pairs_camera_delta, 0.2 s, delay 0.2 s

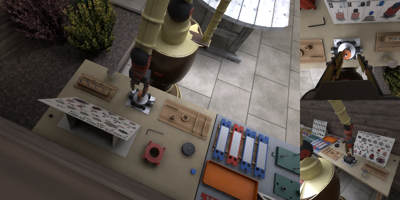R -60 -56 918, -9 42 90, -92 -39 9, 52. Base. Camera 1756, 8 -42 -91

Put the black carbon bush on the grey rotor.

position x=-100 y=-45 z=-11 rotation rx=+0.0 ry=+0.2 rz=+0.5 grip=-16 | base forward=+0 left=+0 turn_left=+0.0
